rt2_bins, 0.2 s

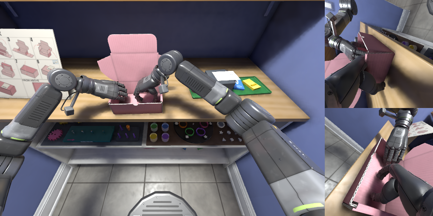R 553 71 869, 13 -3 -99, 7 100 -2, 50, tips 15 14 125, 24 80 125, 6 79 125, -10 40 66, -21 39 60. L 568 215 873, 62 -5 -79, 14 99 5, 32, tips 15 -23 124, 21 -70 126, 4 -70 125, -12 -71 122, -27 -73 109. Base. Head 0 40. Camera 152 -1 1267, 66 0 -75, 0 -100 0

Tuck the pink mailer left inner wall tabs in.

0 128 128 128 128 128 128 106 128 128 128 128 128 128 128 128 128 128 128 128 128 128 128 128 128 133 126 128 129 170 128 128 128 128 128 128 128 128 128 128 128 128 128 128 128 128 128 128 128 128
